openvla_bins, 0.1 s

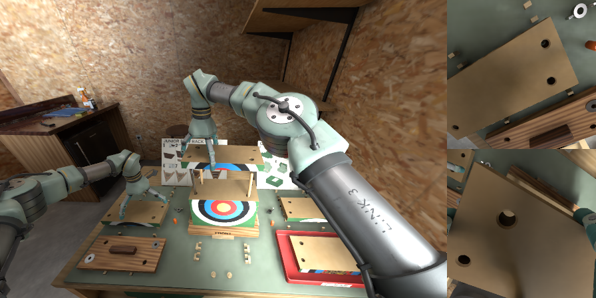R -69 23 554, 0 85 52, 100 2 -3, 135, tips 0 -80 145, 65 34 148, -65 34 148. L -372 249 702, -1 85 53, 100 3 -3, 142, tips 0 101 134, 88 -50 134, -86 -50 134. Base. Camera 714, 0 -85 -53

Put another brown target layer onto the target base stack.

128 130 129 128 128 128 215 128 128 128 128 128 128 128 128 128 128 131 131 128 128 128 255 128 126 130 127 129 129 129 129 129 128 128 128
